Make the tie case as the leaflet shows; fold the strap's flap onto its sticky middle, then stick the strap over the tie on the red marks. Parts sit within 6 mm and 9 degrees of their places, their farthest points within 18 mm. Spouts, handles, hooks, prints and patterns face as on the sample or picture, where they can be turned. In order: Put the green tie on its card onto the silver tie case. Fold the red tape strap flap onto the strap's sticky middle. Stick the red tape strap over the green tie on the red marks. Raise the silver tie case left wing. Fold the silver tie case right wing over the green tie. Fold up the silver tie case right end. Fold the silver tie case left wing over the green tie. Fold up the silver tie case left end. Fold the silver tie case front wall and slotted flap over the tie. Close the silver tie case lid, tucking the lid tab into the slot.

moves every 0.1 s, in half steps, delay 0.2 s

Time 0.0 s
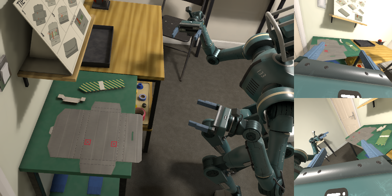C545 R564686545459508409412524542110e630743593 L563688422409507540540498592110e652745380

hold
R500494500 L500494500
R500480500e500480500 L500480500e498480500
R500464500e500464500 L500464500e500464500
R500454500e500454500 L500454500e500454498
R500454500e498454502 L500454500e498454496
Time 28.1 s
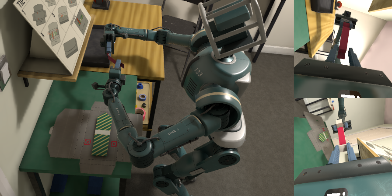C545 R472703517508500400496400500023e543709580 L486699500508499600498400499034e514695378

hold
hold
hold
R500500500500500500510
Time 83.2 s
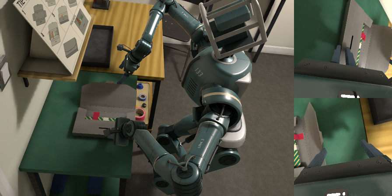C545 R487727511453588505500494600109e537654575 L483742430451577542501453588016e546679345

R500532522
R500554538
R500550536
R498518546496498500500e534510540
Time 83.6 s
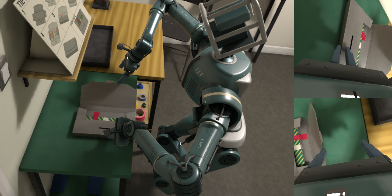C545 R487729512453588504500495600109e537654575 L483742430451577542501453588016e546679345

R496490554494498498486
R486484522490498496500
R478498476488498492475
R476506450488500492500
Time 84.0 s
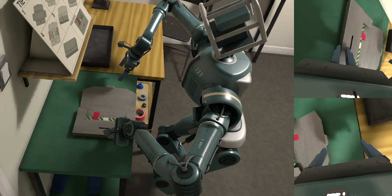C545 R486731521454589500498500600097e544658584 L483742430451577542501453588016e546679345

R476508446488500492480
R474508446488500492500
R474508448488500492485
R478514454490500494500
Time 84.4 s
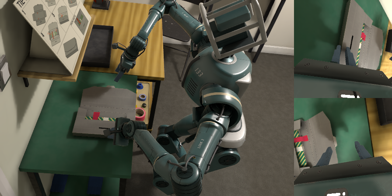C545 R481732510459591492498508600068e537659578 L483742430451577542501453588016e546679345

R480518460490498494496e478510476
R486528474e482512482
R492538488496500498500e486516486
R496546494
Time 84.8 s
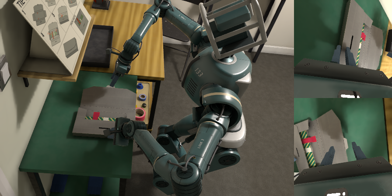C545 R478735502463592485498515599055e532662573 L483742430451577542501452588016e546679345

R496548498
R496544500
R496536500
R498524498
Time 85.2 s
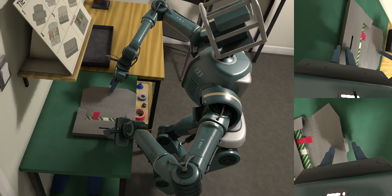C545 R477745501463592485498516599055e530666572 L483742430451577542501453588016e546679345

R498516500
hold
hold
hold
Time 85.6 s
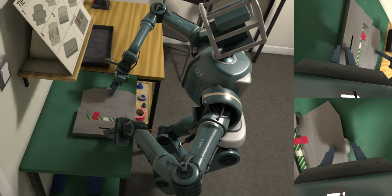C545 R477748501463591484498516599055e529668571 L483742430451577542501452588016e546679345

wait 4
R496504498
hold
hold
hold
R498502494498502500500
R500502488
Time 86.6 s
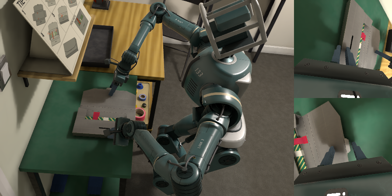C545 R477748501463591485498516599055e529668571 L483742430451577542501452588016e546679345

R500502486
R498502488
R498504492508500498500
R498504490518500500500
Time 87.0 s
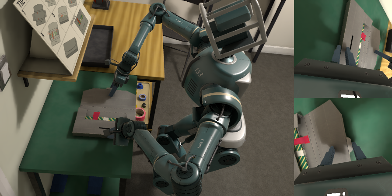C545 R477748499462591484499517599055e528669570 L483742430451577542501453588016e546679345

R498506486520500500500
R498506484518498500500
R498504482514498498500
R498502484510500498500
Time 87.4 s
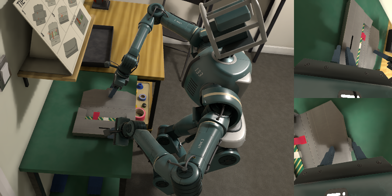C545 R477748498462592497500503600055e525667563 L483742430451577542501453588016e546679345

R498500486510500496500
R498502482510498492500
R500506478502498488500
R498512474492498486500e494506488
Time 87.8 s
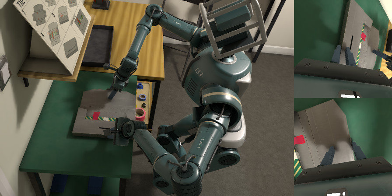C545 R477748497465593505500494600055e522665557 L483742430451577542501453588016e546679345

R498514474486498488500
R498508472486498490500
R500484474492498498500
R500458476494496508503
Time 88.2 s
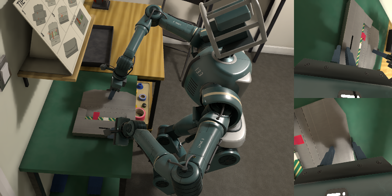C545 R477749497473596502501499600056e522666558 L483742430451577541501453588016e546679345

R502446484496496514500
R506452500498498512511
R512472528500498510500
R514488556500500510517
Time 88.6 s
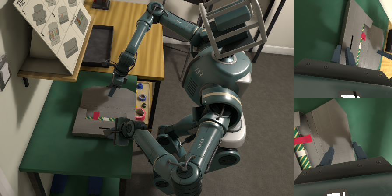C545 R478739495466594501499499600068e524661559 L483742430451576542501452588016e546679345

R518498568502500510500
R520500570502498510519e542488558
R518500570504498508500e544492558
R518502568504500508514e544500556
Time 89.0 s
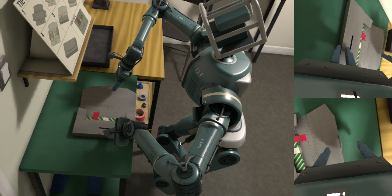C545 R482737508459591501498498600094e532659572 L483742430451576542501452588016e546679345

R516510560504500508500
R514518548502500506500
R508534530502500502500
R502546514
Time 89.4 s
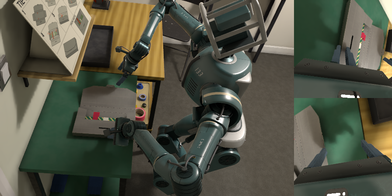C545 R486738521453588503498496600108e541660582 L483742430451577542501452588016e546678345

R498546504502500500500
R498536500
R498520498
R496508498
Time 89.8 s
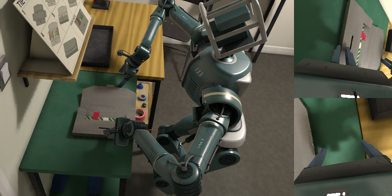C545 R487746523453588504498495600108e540664583 L483742430451577542501452588016e546678345

hold
hold
R498502500
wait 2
R498460494494500500492e514474504
R494424484490500498478
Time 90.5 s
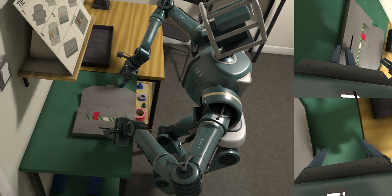C545 R487747523453588504498495600108e539665582 L483742430451577542501452588016e546678345

R488432466490500496500
R480466452492500492479
R472488440494500492500
R470496436496500490482
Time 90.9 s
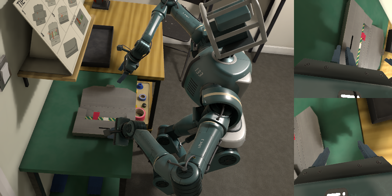C545 R486736519454589499498500600086e541660583 L483742430451576542501453588016e546679345

R472502438496500490500e458494444
R474506442496500492491
R480520456498500494500
R486536470
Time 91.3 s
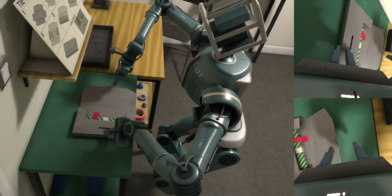C545 R480734507460592496499504600059e533658572 L483742430451577542501452588016e546679345

R490550484502502498500
R494556492504502500500
R498550496504500500500
R498538498
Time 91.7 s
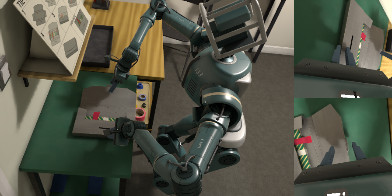C545 R477741500463593496499504600055e527662565 L483742430451577542501452588016e546679345

R498522492502500500500
R498510484502500500500
R498502482504500500500
R498500486506500498500
